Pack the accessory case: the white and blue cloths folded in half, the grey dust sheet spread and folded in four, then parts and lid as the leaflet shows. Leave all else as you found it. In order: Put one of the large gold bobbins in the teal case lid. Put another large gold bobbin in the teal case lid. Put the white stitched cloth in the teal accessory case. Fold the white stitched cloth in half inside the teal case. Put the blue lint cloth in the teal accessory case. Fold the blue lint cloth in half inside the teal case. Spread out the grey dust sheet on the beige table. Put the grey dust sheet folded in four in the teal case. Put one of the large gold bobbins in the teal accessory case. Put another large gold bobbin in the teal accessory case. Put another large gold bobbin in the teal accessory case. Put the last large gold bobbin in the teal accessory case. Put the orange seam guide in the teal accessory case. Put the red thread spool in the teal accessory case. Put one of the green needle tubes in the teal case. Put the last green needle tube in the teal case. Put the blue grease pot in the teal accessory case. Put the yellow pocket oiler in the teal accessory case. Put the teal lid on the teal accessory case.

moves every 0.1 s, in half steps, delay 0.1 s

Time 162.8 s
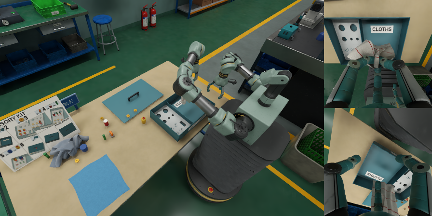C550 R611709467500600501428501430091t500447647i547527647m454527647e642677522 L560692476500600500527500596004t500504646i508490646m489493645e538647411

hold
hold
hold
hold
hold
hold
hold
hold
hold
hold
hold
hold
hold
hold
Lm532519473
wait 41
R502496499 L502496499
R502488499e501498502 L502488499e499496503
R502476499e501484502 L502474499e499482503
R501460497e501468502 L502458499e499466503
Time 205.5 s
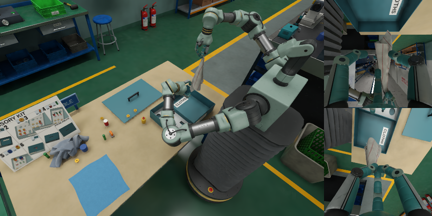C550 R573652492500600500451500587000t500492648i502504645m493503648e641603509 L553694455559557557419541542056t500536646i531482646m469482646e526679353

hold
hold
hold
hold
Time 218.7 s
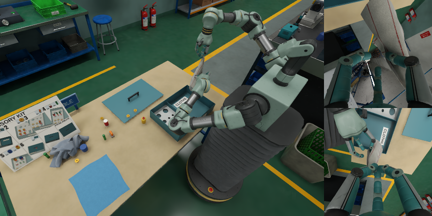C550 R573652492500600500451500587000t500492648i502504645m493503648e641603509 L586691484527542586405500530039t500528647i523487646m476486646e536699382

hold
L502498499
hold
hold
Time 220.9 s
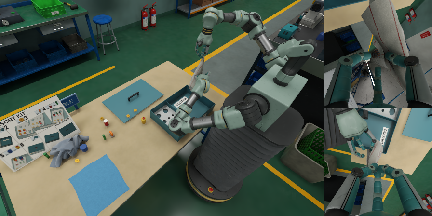C550 R573652492500600500451500587000t500492648i502504645m493503648e641603509 L586692484527542586405500530039t500528647i523487646m476486646e537700381

L503514501
L503514501
L503514501
L503512498e502504492
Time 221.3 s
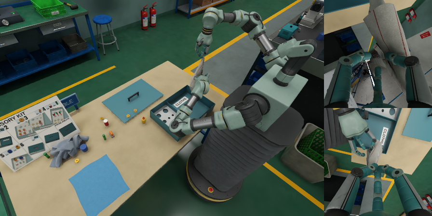C550 R573652492500600500451500587000t500492648i502504645m493503648e641603509 L586695484527542587405500530039t500528647i523487646m476486646e538701380

L503510498e500502493
hold
hold
hold
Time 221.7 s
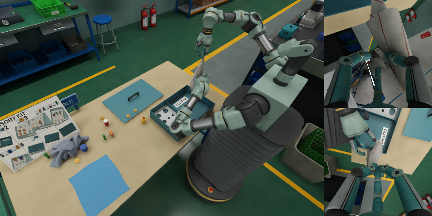C550 R573652492500600500451500587000t500492648i502504645m493503648e641603509 L586697484527542586405500530039t500528647i523487646m476486646e538702379

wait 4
L500498500t500494500i497502501m504502501
L498498501
L497498502t500494500i496502500m504503500
L495498503t500494500i495503500m505503500
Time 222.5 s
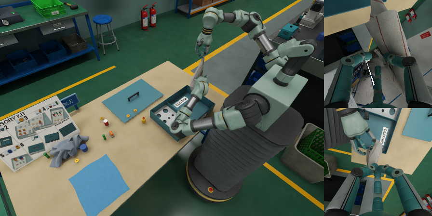C550 R573652492500600500451500587000t500492648i502504645m493503648e641603509 L586697484527542586405500530032t500522647i521488647m479487647e538702379

L495498503t500495500i495503500m505503500
L495498503t500494500i495503500m505503500
L495496503t500495500i495503500m505503500
L497496502t500495500i495503500m505503500
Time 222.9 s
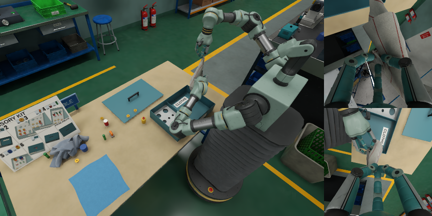C550 R573652492500600500451500587000t500492648i502504645m493503648e641603509 L584697485527542586405500530019t500516647i516491647m484491647e538702379

L496498500t500494500i495503500m505503500
L496498500t500495500i495503500m506503500
L494498502t500494499i495503499m506503499
L495498503t500494499i494503499m506503499
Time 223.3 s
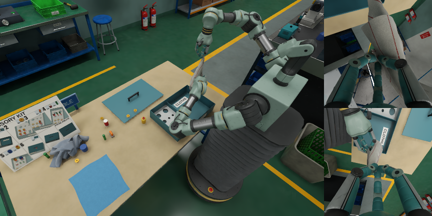C550 R573652492500600500451500587000t500492648i502504645m493503648e641603509 L583697486528542586405500530005t500509647i510494647m490494647e537701378

L497498502t500495500i495503500m506503500
Lt500494499i494503499m506504499
Lt500498499i493504499m503503498
Lt500495498i495503497m506504497
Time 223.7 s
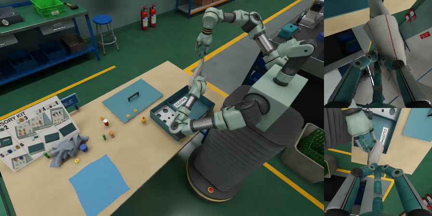C550 R573652492500600500451500587000t500492648i502504645m493503648e641603509 L582697486527542586405500530002t500507648i508495649m492495649e537701378

Lt500484491i482511487m520512487
Lt500474483i470518474m532519474
Lt500468476i463522463m538523462
Lm538523463
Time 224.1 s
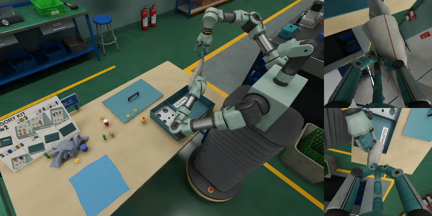C550 R573652492500600500451500587000t500492648i502504645m493503648e641603509 L582697486527542586405500530000t500507648i507495648m492495648e537701378

hold
Li464522464
hold
hold
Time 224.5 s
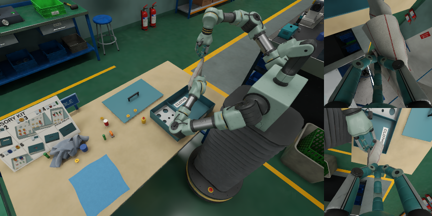C550 R573652492500600500451500587000t500492648i502504645m493503648e641603509 L582697486527542586405500530000t500506648i507495648m493495648e537701378

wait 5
R502498499500498500500 L503498498499500498500
R502500499 L506496494493498497500
R500504500 L508496490487496494500
R499508498 L509496485480494491500
